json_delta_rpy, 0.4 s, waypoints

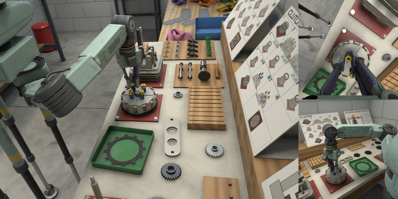R 576 120 115, 0 0 -100, 84 55 0, 16. Base. Camera 832 -716 691, -18 77 -61, 98 16 -9

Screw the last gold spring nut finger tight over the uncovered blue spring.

{"arm": {"position": {"x": -0.3, "y": 2.0, "z": 0.0}, "rotation": {"roll": -0.1, "pitch": 0.0, "yaw": -54.7}, "grip": 0.00}, "base": {"forward": -0.2, "left": 0.0, "turn_left": 0.0}}
